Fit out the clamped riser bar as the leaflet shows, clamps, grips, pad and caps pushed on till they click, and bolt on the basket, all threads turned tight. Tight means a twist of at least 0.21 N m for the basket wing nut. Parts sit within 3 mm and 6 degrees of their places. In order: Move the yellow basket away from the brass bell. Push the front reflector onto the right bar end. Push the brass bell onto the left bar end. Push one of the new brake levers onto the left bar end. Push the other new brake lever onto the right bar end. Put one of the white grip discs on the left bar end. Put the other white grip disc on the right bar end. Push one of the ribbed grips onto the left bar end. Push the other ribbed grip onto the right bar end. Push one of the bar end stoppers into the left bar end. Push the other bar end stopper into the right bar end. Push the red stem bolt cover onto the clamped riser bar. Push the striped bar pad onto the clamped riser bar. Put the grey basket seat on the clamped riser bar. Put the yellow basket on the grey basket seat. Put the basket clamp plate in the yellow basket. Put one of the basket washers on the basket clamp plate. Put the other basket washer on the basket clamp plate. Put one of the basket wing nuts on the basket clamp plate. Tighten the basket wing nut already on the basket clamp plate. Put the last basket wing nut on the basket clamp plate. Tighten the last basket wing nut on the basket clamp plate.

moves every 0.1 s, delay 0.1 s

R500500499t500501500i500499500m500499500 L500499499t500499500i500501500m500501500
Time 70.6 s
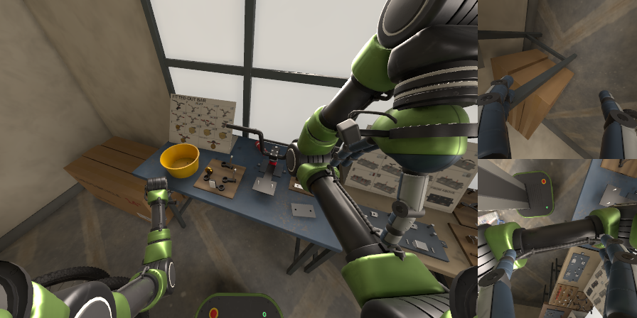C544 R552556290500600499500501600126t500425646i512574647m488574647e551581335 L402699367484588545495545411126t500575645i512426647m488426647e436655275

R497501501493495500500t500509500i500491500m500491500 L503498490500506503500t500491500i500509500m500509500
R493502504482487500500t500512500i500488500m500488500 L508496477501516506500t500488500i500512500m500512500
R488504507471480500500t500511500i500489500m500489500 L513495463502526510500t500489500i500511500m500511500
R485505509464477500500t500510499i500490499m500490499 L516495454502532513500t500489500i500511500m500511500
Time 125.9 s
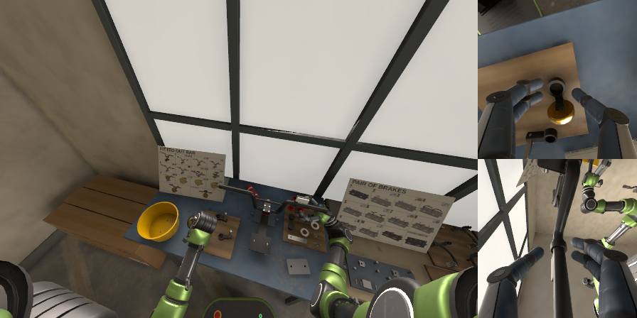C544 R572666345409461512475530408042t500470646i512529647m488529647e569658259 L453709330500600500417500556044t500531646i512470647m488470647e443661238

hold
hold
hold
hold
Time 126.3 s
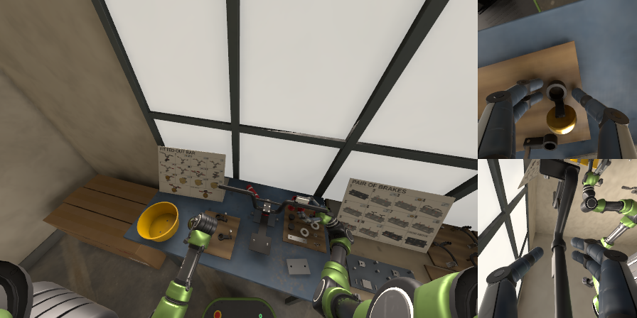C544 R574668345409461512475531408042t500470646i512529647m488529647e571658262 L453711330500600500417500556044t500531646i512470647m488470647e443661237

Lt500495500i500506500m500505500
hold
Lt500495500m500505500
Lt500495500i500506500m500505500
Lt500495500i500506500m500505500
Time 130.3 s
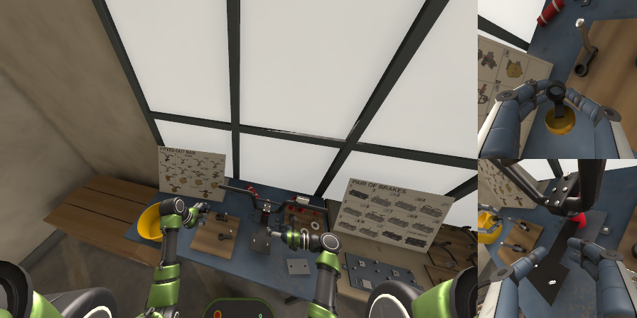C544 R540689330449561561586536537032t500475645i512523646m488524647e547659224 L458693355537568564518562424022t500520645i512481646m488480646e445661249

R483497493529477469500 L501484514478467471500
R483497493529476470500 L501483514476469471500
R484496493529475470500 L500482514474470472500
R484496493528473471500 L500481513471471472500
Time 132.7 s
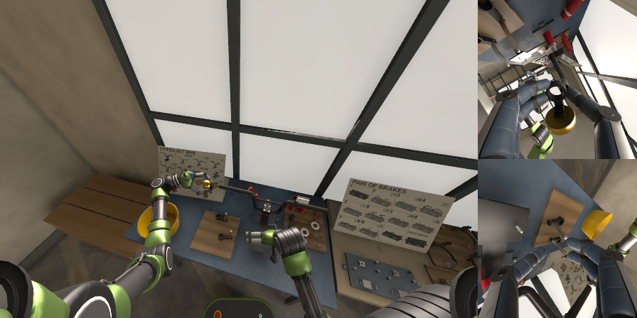C544 R514680317433568528427443463032t500475645i512524646m488524647e564657217 L465661370596520479529449581022t500520645i512481646m488481646e432650286

R489491492517464474500
R489491492517464474500
R489491492516465475500 L501498499
R492494494512474481500 L500499499499500500500
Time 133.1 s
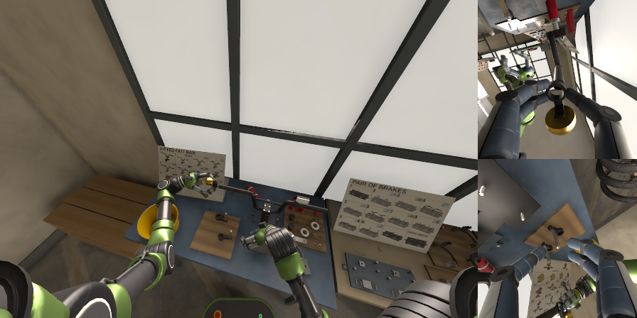C544 R511678315445581518436472428032t500475645i512524646m488524647e567658220 L469659370596500473525468591022t500520645i512481646m488481646e433649287

R495496496 L500499499
hold
hold
hold
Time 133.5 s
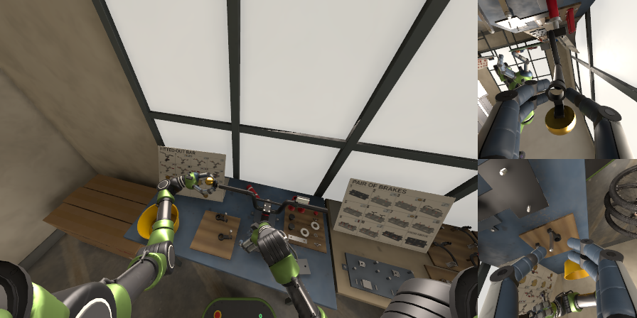C544 R509677314455588515451490414032t500475645i512524646m488524647e569658223 L469659371596499473525469592022t500520645i512481646m488481646e434649287

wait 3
R501500499 L502499498
R502500499
hold
hold
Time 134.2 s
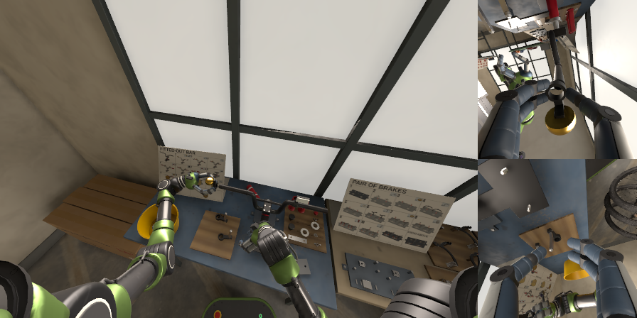C544 R509677314455588515451490413032t500475645i512524646m488524647e569658223 L470659370596500473525469592022t500520645i512481646m488481646e434649287

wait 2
L504498501500501501500
L507498502500502502500
L510498502
L510499500
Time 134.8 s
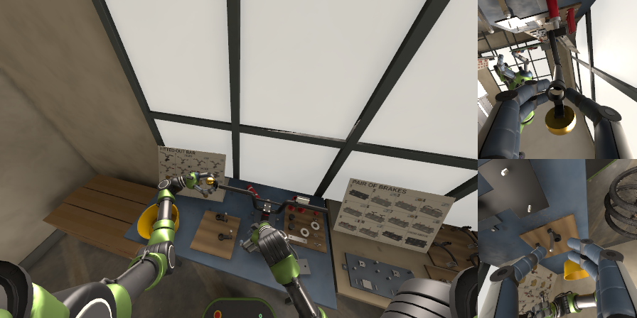C544 R509677314455588515451490413032t500475645i512524646m488524647e569658222 L470659371596500473526469592022t500520645i512481646m488481646e434649287

L509499498500501501500
L509499497
L509499496
L510499496
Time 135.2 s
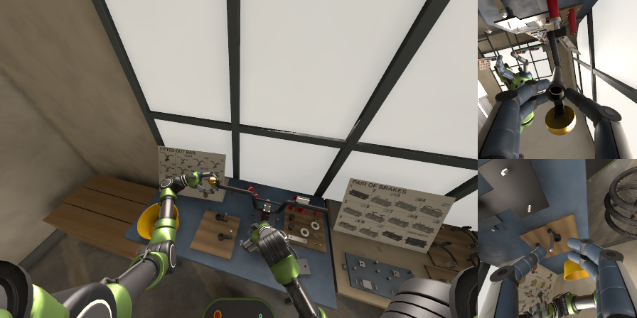C544 R509677314455588515451490413032t500475645i512524646m488524647e568658222 L473659371596502471528470591022t500520645i512481646m488481646e435649288

hold
Lt500487496
hold
hold
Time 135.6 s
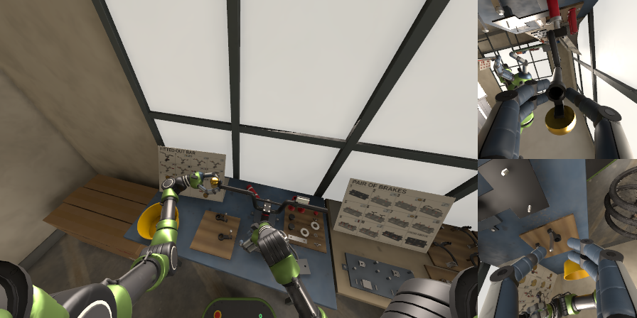C544 R509677314455588515451490413032t500475645i512524646m488524647e568658222 L475659370596502471528470591022t500520645i512481646m488481646e436650287

hold
L505499497
L510499496
L513499496
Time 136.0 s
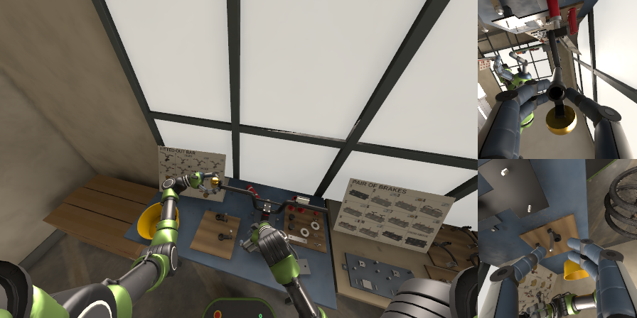C544 R509677314455588515451490413032t500475645i512524646m488524647e569658222 L476659370596502471528470591022t500520645i512481646m488481646e436650286

L513499496
L509499497
hold
hold
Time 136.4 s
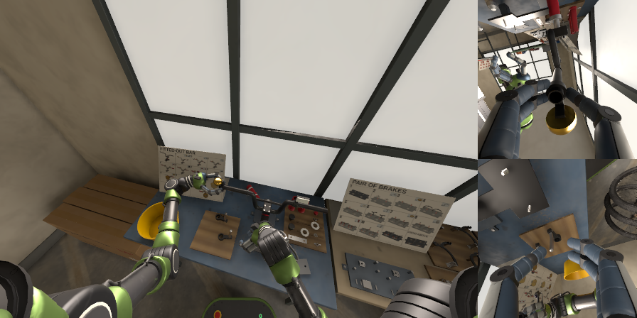C544 R509677314455588515451490413032t500475645i512524646m488524647e569658222 L479659369596502471528470591022t500520645i512481646m488481646e437651285

hold
hold
L508499497499501496500t500489496i500511496m500510497
L514500495497503491500t500491498i500509497m500508498
L520501494496504487500t500493498i500508497m500507498
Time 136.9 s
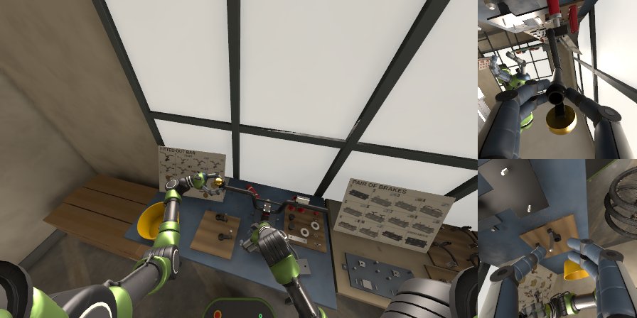C544 R509677314455588515451490413032t500475645i512524646m488524647e569658222 L480659369596500471528470591022t500520645i512481646m488481646e438651285

L521502494495505484500t500494498m500506498
L522502494495506482500t500494498i500507498
L522502494494506481500m500505499
L523502494494506481500t500495499i500506499
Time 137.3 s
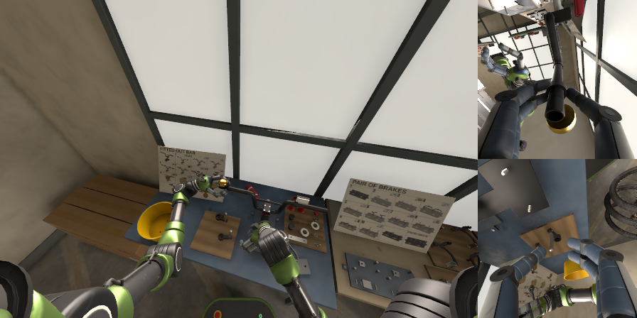C544 R509677314455588515451490413032t500475645i512524646m488524647e569658222 L486659367592483466528470591023t500521645i512481646m488481646e440650287

L523501494494506482500
L526501493495505484500
L526501493496504486500
L521500494i500506499
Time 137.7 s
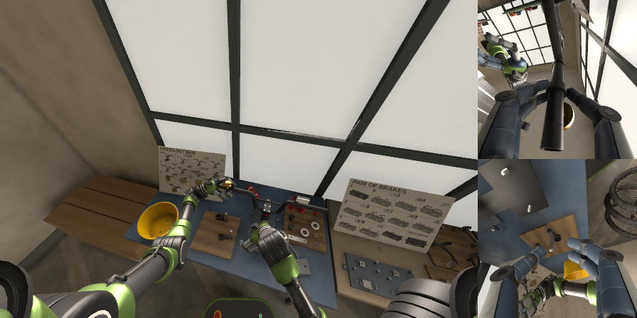C544 R509677314455588515451490413032t500475645i512524646m488524647e569658222 L493660365585464462528470591024t500521645i512480646m488480647e443647292

hold
Lt500496499
L504499498
hold
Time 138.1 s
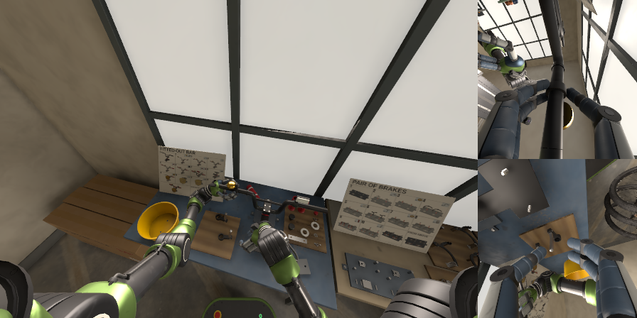C544 R509677314455588515451490413032t500475645i512524646m488524647e569658222 L497660364582458462527470591024t500521645i512480646m488480647e446646294

hold
L508498497501500502500t500488496i500512496m500512496
L514498495501499503500t500476489i500521491m500521491
L519498494502499505500t500467482i500529487m500529486
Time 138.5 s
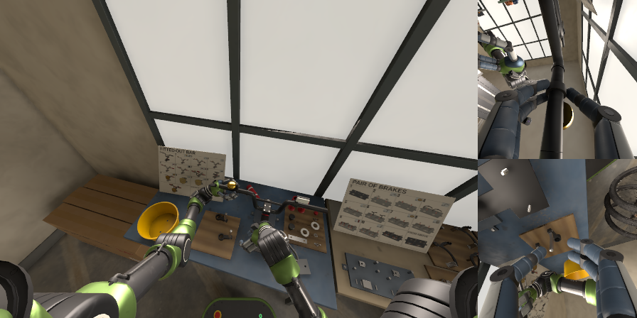C544 R509677314455588515451490413032t500475645i512524646m488524647e569658222 L498660364583459461528470591023t500520645i512480646m488480647e446646294

L520498493502498505500i500529487
L515499494
L510499496501499503500
hold
